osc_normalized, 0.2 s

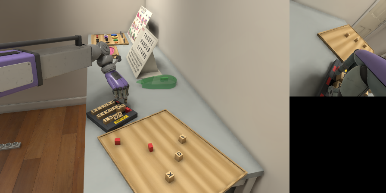R 682 234 881, 0 0 -100, 21 -98 0, 14, tips 15 25 122, 15 70 123, 6 37 87, -9 31 78, -18 32 70. Base. Camera 329 -473 1385, 47 70 -53, 83 -55 1

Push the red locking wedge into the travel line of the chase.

[-0.002, -0.018, 0.000, 0.012, -0.002, 0.167, 0.72, 0.000, 0.000, 0.000, 0.000, 0.000, 0.000, 0.000, 0.000, 0.000, 0.000, 0.000, 0.000, 0.000, 0.000, 0.000, 0.000, 0.000, 0.000]
